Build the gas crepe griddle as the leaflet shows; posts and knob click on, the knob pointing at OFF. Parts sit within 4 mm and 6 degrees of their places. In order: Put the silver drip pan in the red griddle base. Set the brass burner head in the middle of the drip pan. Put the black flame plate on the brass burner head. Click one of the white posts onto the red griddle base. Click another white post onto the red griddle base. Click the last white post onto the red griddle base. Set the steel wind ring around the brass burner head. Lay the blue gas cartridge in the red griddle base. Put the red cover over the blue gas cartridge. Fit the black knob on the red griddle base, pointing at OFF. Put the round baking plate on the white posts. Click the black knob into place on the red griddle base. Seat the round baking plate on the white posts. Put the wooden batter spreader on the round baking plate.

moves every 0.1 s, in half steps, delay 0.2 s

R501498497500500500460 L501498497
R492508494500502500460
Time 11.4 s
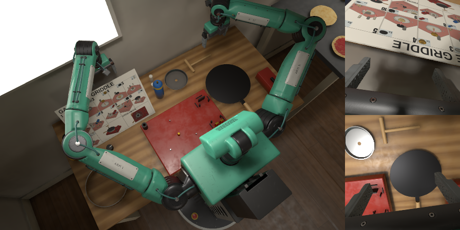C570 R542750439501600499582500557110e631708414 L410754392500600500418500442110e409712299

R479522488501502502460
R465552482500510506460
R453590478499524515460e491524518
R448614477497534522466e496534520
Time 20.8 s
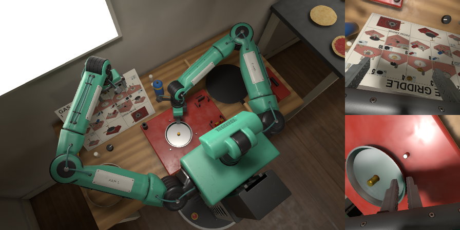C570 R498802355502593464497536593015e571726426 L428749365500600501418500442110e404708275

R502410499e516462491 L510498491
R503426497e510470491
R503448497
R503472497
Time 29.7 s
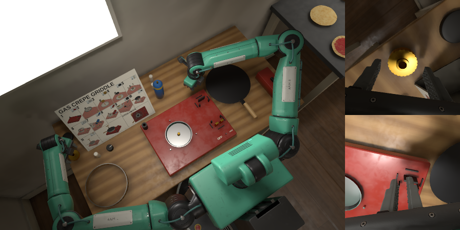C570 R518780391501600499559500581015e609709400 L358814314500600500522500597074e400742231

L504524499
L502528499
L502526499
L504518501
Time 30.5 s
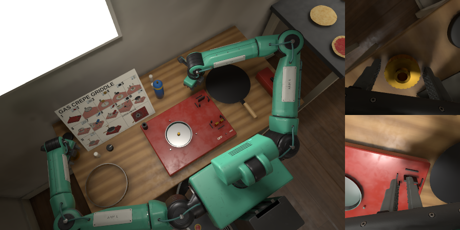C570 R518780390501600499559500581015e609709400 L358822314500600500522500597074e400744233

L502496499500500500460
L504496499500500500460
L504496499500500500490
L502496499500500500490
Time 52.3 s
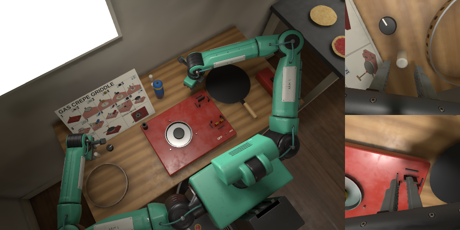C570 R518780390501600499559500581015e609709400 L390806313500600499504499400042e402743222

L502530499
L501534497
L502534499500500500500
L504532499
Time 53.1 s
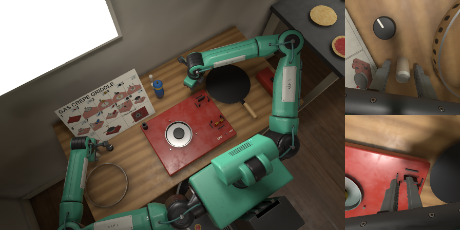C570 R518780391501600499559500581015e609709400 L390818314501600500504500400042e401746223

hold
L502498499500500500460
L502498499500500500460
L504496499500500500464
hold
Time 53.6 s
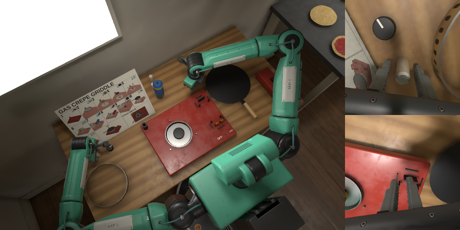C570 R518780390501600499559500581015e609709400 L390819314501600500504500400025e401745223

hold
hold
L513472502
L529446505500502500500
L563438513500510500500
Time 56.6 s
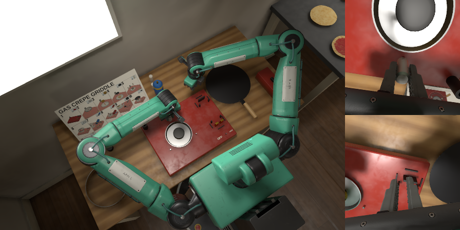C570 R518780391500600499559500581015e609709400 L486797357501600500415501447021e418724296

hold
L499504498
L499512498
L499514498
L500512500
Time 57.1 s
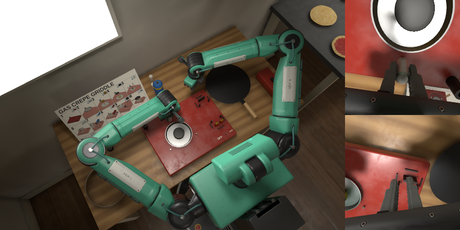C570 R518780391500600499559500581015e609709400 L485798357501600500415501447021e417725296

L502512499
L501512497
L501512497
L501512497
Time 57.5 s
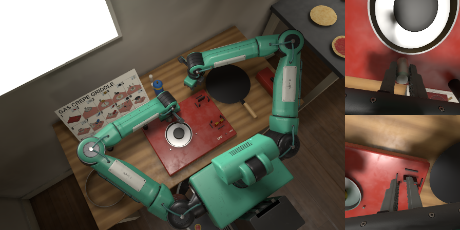C570 R518780391500600499559500581015e609709400 L485801357501600500415501447021e417727297

L501512497
L501516497
L501524497
L501526497
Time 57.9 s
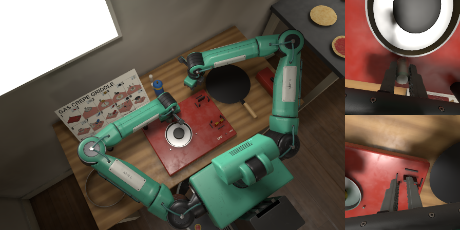C570 R518780390500600499559500581015e609709400 L485803357501600500415501447021e417728297

L501518497
L501508497
L501506497
hold
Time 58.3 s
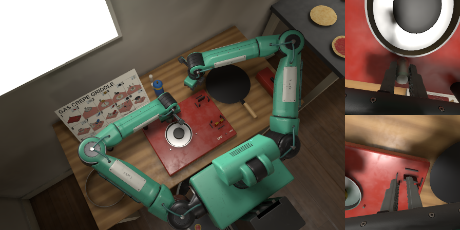C570 R518780390500600499559500581015e608709400 L485803357500600500416500446021e417728297

L501506497500500500500
hold
L501504497
L501500497e503496501
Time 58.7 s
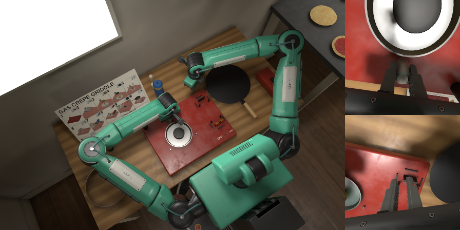C570 R518780391500600499559500581015e609709400 L485803357500600500416500447021e417728297

L501494497
hold
hold
hold
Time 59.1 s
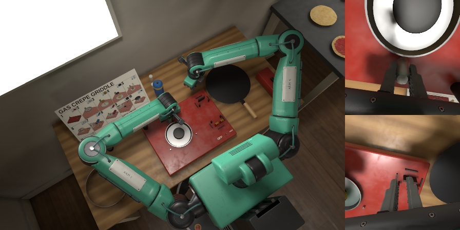C570 R518780391501600499559500581015e609709400 L485803357500600500416500447021e417727297

R495486516500502500527 L501494497500500500521
R485480539500504500500
R471502564500512500500
R459530585500522500500e454526513 L499494498
R442546591500530500500e434528511 L498476501
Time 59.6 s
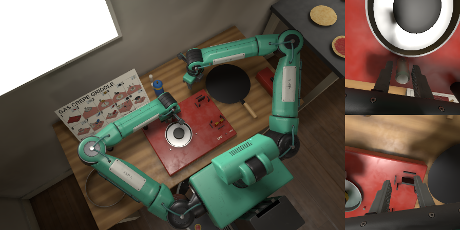C570 R515778397500600499561501579042e606711401 L486803357500600500416500447042e417727297

R426550583503536501500 L497452499
R411554563503538501500 L491426497
R402556541503538501500 L478412499
R392556517502538499500 L461410502e495466466
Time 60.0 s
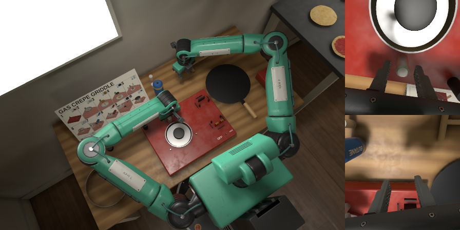C570 R501788416501600499578500562042e589718403 L485795357500600500415500447042e417723294

R388554499500538500500 L447414505
R389548482501532502500e381544466 L439418506499498503500
R398542473503526501500 L439428507
R420532469503516501500 L451440506
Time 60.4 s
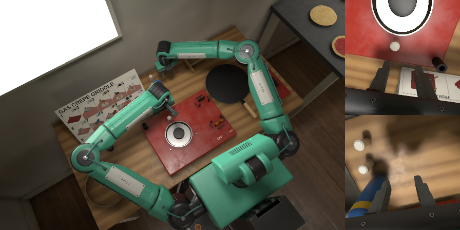C570 R478801419501600498593500538042e563728398 L475776358501600500416500446042e416716286

R445522474 L467456502500500500500
R472510486 L486476502
L498492501
R502498499 L504498501
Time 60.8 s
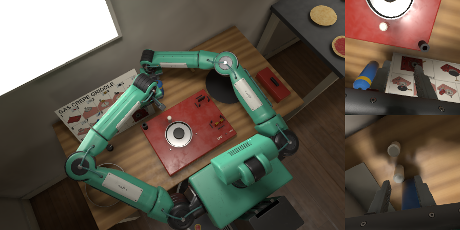C570 R462807414501600499596499529042e550733392 L465764359500600500416500446042e414714282

hold
hold
hold
hold
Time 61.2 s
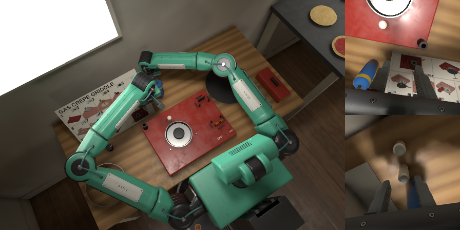C570 R461807414501600499596500529042e550733392 L465764359500600499416500446042e415714282

hold
L506498498
hold
hold
L502498499
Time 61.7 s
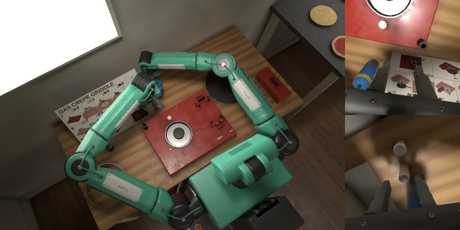C570 R461808414501600499596500529042e550733392 L465764359500600499416500446042e415714282

R504504499500502500500
R508512499
R508522499
R506530498
R504534499
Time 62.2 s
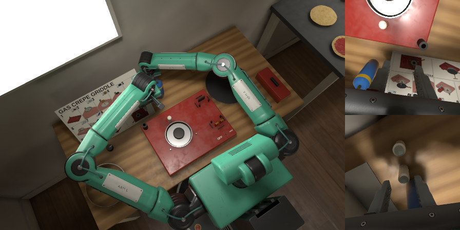C570 R462810414501600499596500528042e550735392 L465764359500600499416500446042e415714282

R502534499
R502528499
R504518499
R504508499
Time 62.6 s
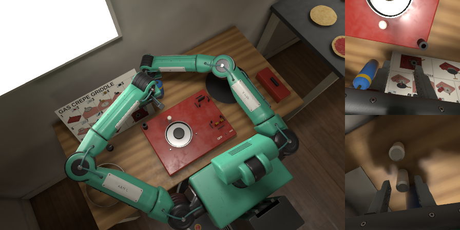C570 R462817414501600499596499528042e549739393 L465764359500600499416500446042e415714282

hold
hold
R502496499501500502460
R502496499501500502460
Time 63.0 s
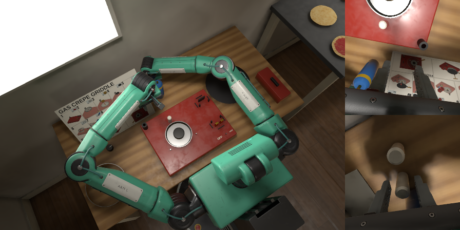C570 R462819414501600499596499528042e549740393 L465764359500600499416500446042e415714282

R504498499500500500469
hold
hold
hold
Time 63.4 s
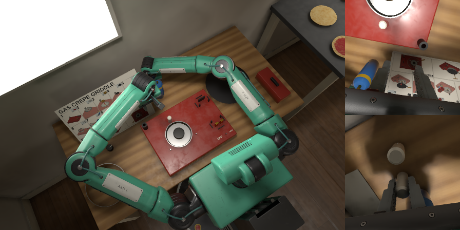C570 R462819414500600499596500528021e550740393 L465764359500600499416500446042e415714282

R513472500
R528446503
R562436509501494502500e558446523
R597442512500486500500e589444534
R619446509500472500500e611452537
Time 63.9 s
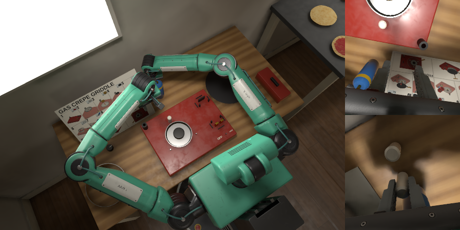C570 R466812415500600500596500529021e557732396 L465764359500600499416500446042e415714282

R625452501500460500500
R625458482499454498500
R620460462499450498500
R607468435499448498500e603474506
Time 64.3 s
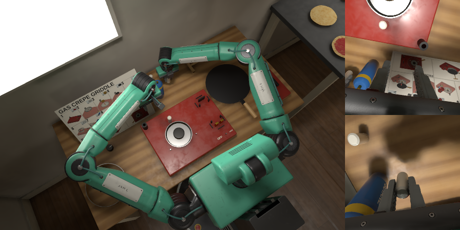C570 R491801416499600500586500551021e584721403 L465764359500600499416500446042e415714282

R592474409499448498500e583476498
R571484390499448498500e559482495
R553492379499448498500e534488495
R536498372499448498500e509490497
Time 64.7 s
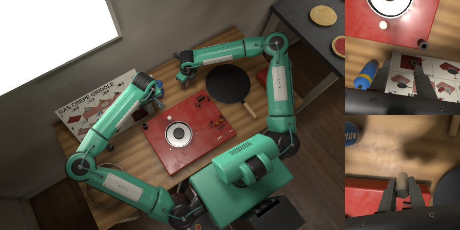C570 R513795400500600500561500580021e604716403 L465764359500600499416500446042e415714282

R524504368500448500500e486490496
R514508365500448500500e463490495
R508510365497452499500e446492495
R503510368497460499500e429490490
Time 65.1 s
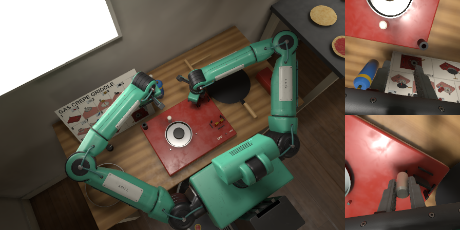C570 R521795372500600501525500597021e603712402 L465764359500600499416500446042e415714282

R499510376498470501500e421488484
R500508399498484501500
R501506426
R502504461
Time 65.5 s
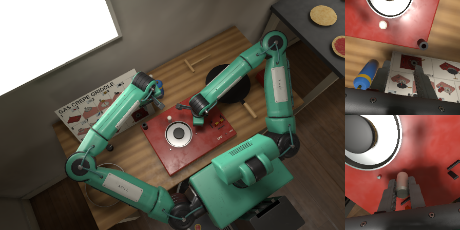C570 R521797345500600500499500600021e588709398 L465764359500600499416500446042e415714282

R502500487
hold
hold
R500504500
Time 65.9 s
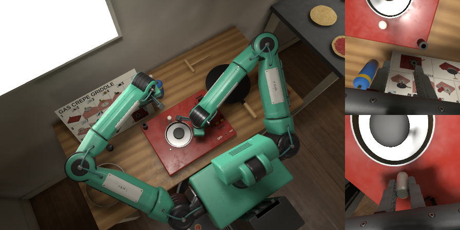C570 R521798338500600499498501600021e584709397 L465764359500600499416500446042e415714282

R499510498501500497500
R499512498
R500512500
R502512499
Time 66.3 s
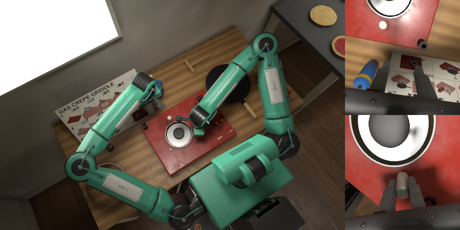C570 R521800338501600500498500600021e582710397 L465764359500600499416500446042e415714282

R503514497
R502514499
R502512499
R502512499
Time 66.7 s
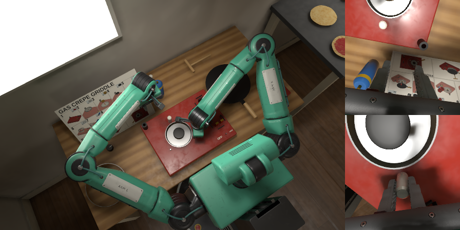C570 R521803338501600500498500600021e581711398 L465764359500600499416500446042e415714282

R502516499e494506502
R502524499e490510501
R500528500
R500518500
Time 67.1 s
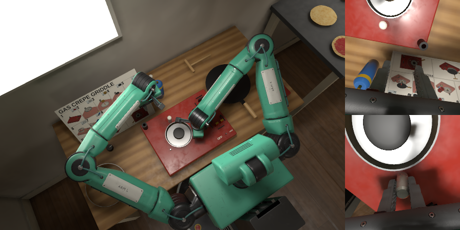C570 R521804338501600500498500600021e580711398 L466764359500600499416500446042e415714282

R502510499
R502506499
hold
hold
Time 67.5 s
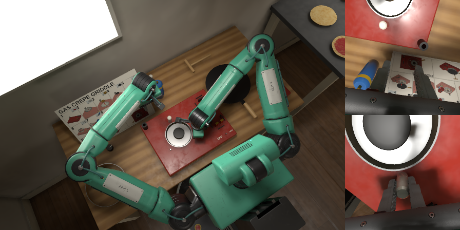C570 R521804338501600500498500600021e581711398 L465764359500600499416500446042e415714282

hold
R501500497
R501496497
hold
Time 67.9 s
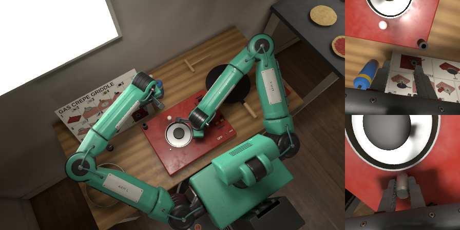C570 R521804338501600500498500600021e581711398 L465764359500600499416500446042e415714282

hold
R500494500500500500521 L501486523
L501480554501496502500
R502496499 L502496590504486505500e542490568
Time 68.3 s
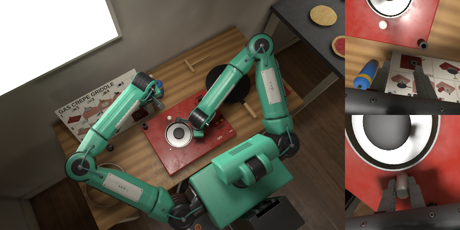C570 R521804338501600500498500600027e581711398 L465763361500600499416500446042e415714284

R504496499 L499516618506478511500e555496585
R504468499 L497528632508472512500e564506597
R508438504 L498534635511468513500e571516599
R523422526500504500500 L497540630513468513500e574526596
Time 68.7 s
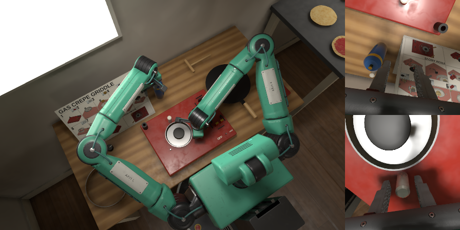C570 R521801339501600500498500600042e582710397 L464765386494600502425497434042e427713301

R546418550500510500500 L495554624513468513500e574540591
R564430572500520500500 L493574612515468512500e570548584
R574448583500532500500 L490594596515470512500
R577458586499538498500e637514495 L488610571511480509500
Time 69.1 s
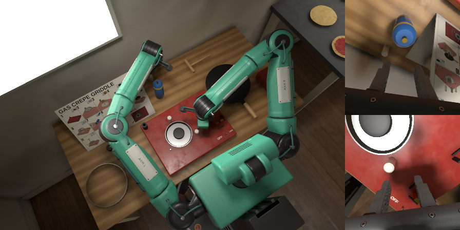C570 R530784349501600500507500600042e604705398 L462777413484598507444497417042e442720321

R576458589501538497500e632516484 L486614547508490504500
R576458589502538499500e623524478 L487598525505496503500
R575458587502538499500 L490572509503498501500
R577458586501536497500 L496538499
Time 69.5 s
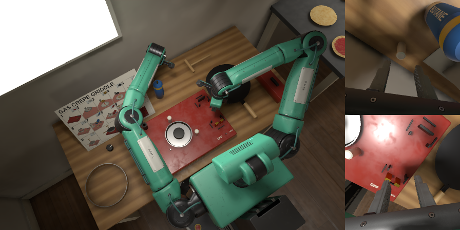C570 R546775369500600499535501594042e635709395 L460801426479597510453499412042e449734330

R574460583503532497500e582534475 L497512497
R559466571504520499500e560526478
R542476551502510499500e539520485
R521488527
